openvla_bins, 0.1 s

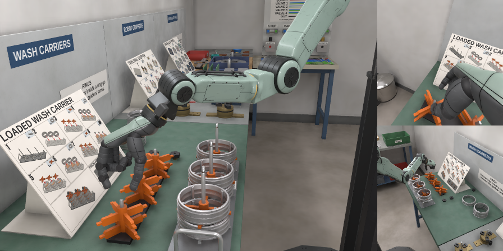R -161 135 808, -4 100 1, -99 -4 16, 28, tips 20 24 149, 20 89 150, 8 52 90, -13 48 79. Base. Camera 543, -2 -94 -35

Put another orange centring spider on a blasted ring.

128 132 129 128 128 128 61 128 128 128 128 128 128 128 128 128 128 128 128 128 128 128
